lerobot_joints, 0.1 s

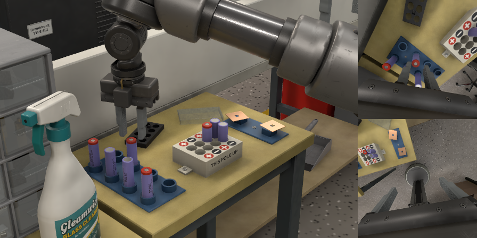R joints 156 9 -127 122 -34 44 -156, 376 -88 309, 0 0 -100, 0 -100 0, 110. L joints 113 33 -128 87 -66 20 81, 582 333 101, 0 0 -100, -88 -48 0, 32. Torso joints 848. Camera -281 972 681, 66 -59 -46, -67 -74 -2
{"right_j1.pos": 156.5, "right_j2.pos": 8.9, "right_j3.pos": -126.8, "right_j4.pos": 122.2, "right_j5.pos": -34.4, "right_j6.pos": 44.4, "right_j7.pos": -155.9, "right_grip.pos": 100, "left_j1.pos": 113.0, "left_j2.pos": 32.9, "left_j3.pos": -128.2, "left_j4.pos": 87.2, "left_j5.pos": -65.6, "left_j6.pos": 20.4, "left_j7.pos": 80.7, "left_grip.pos": 29, "t1.pos": 848.1}

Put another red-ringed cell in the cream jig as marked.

{"right_j1.pos": 156.5, "right_j2.pos": 8.9, "right_j3.pos": -126.8, "right_j4.pos": 122.3, "right_j5.pos": -34.4, "right_j6.pos": 44.4, "right_j7.pos": -155.9, "right_grip.pos": 100, "left_j1.pos": 112.9, "left_j2.pos": 33.1, "left_j3.pos": -128.4, "left_j4.pos": 86.2, "left_j5.pos": -65.7, "left_j6.pos": 20.8, "left_j7.pos": 80.2, "left_grip.pos": 29, "t1.pos": 848.1}
